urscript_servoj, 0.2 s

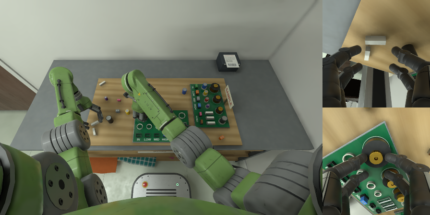R joints -39 1 66 31 133 128 -161, 449 89 61, -3 -6 -100, 89 -45 0, 30, tips 18 -23 147, 18 23 146, -18 23 147, -18 -23 146. L joints 27 -3 80 12 66 -152 160, 407 350 57, -37 -24 -90, 54 -84 0, 52, tips 18 34 146, 18 -34 147, -18 -34 147, -18 34 147. Torso joints 714. Base. Head 0 60. Camera 100 2 744, 50 0 -87, 0 -100 0
servoj([-0.6741, 0.0259, 1.1538, 0.5471, 2.3154, 2.2389, -2.8092]) # right
rq_move(194) # right
set_thumb([0.018, -0.023, 0.147]) # right
set_index([0.018, 0.023, 0.146]) # right
set_middle([-0.018, 0.023, 0.147]) # right
set_ring([-0.018, -0.023, 0.146]) # right
servoj([0.4678, -0.0519, 1.3883, 0.2087, 1.1540, -2.6453, 2.7857]) # left
rq_move(151) # left
set_thumb([0.018, 0.034, 0.146]) # left
set_index([0.018, -0.034, 0.147]) # left
set_middle([-0.018, -0.034, 0.147]) # left
set_ring([-0.018, 0.034, 0.147]) # left
set_torso([0.714])
set_base([0.000, 0.000, 0.0000])
set_head([0.0015, 1.0493])

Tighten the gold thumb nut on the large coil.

servoj([-0.6743, 0.0262, 1.1520, 0.5487, 2.3141, 2.2420, -2.7979]) # right
rq_move(205) # right
set_thumb([0.018, -0.019, 0.147]) # right
set_index([0.018, 0.019, 0.146]) # right
set_middle([-0.018, 0.019, 0.147]) # right
set_ring([-0.018, -0.020, 0.146]) # right
set_index([0.018, -0.034, 0.146]) # left
set_base([0.000, 0.000, 0.0003])
